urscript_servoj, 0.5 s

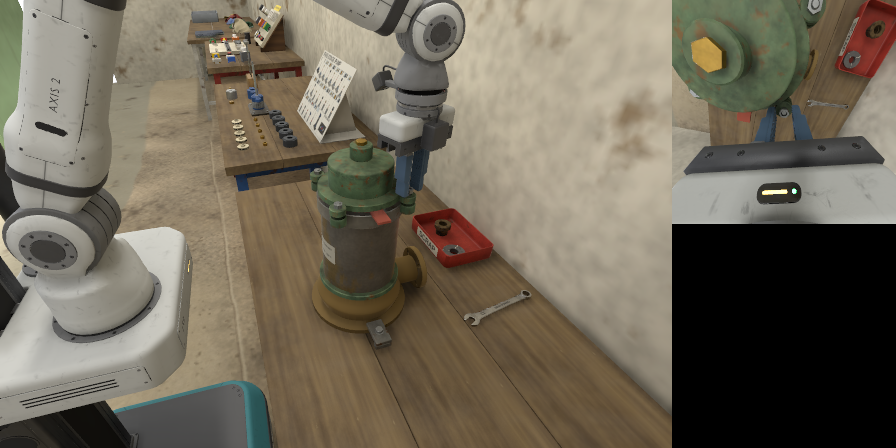R joints 6 19 97 1 64 -118, 574 -53 296, 0 1 -100, 93 37 0, 22. Torso joints 434. Base. Camera 328 -515 582, 21 79 -58, 96 -26 -2
servoj([0.1062, 0.3390, 1.6907, 0.0109, 1.1157, -2.0561])
rq_move(204)
set_torso([0.434])
set_base([0.000, 0.000, 0.0000])

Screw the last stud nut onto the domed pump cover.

servoj([0.1064, 0.3369, 1.6924, 0.0130, 1.1126, -2.3894])
rq_move(255)
